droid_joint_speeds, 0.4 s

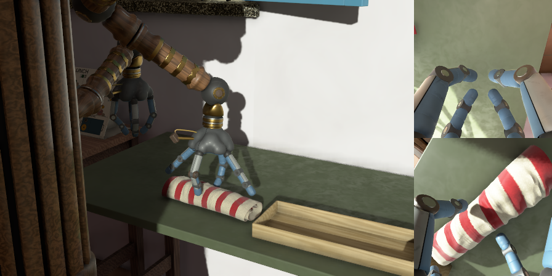R joints -58 78 130 96 -76 -59 -41, 545 -99 58, -13 2 -99, 99 -8 -13, 79, tips 0 -49 179, 146 0 157, 0 50 179, -146 0 157. L joints -21 19 26 99 -9 -116 -56, 644 237 159, 0 0 -100, -66 75 0, 35, tips 0 27 179, 27 0 179, 0 -27 179, -28 0 179. Torso joints 537. Base. Camera -720 -799 675, 83 46 -31, 48 -88 -1

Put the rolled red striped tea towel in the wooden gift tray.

[-0.21, -0.14, 0.01, 0.16, 0.49, 0.09, -0.19, 0.72, 0.000, 0.035, 0.000, 0.000, 0.000, 0.000, 0.000, -0.035, 0.000, 0.000, 0.000, 0.000, 0.00, 0.01, 0.00, -0.01, 0.00, 0.00, 0.00, 0.82, 0.000, 0.000, 0.000, 0.000, 0.000, 0.000, 0.000, 0.000, 0.000, 0.000, 0.000, 0.000, -0.001, 0.000, 0.000, 0.000]
